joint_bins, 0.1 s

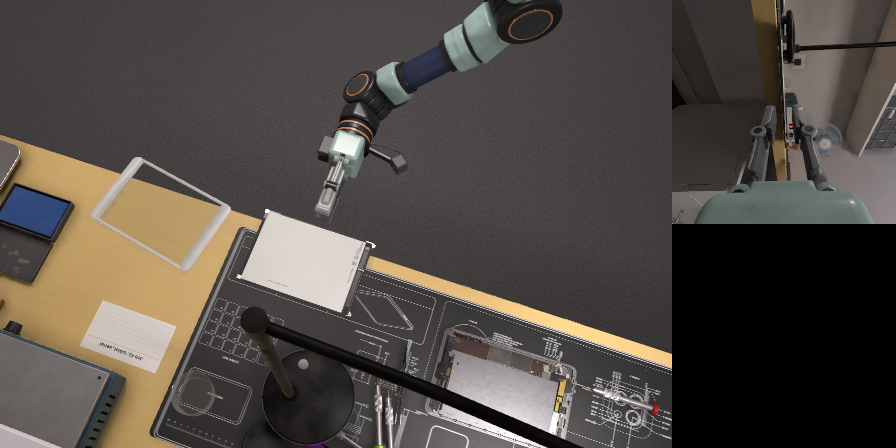R joints 63 -28 82 107 -68 -39, 274 -80 2, 100 0 0, 0 0 100, 21. Torso joints 330. Base. Camera 671 76 962, -36 -13 -92, -33 94 0

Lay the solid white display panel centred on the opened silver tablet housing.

123 129 128 131 132 127 54 128 128 128 128
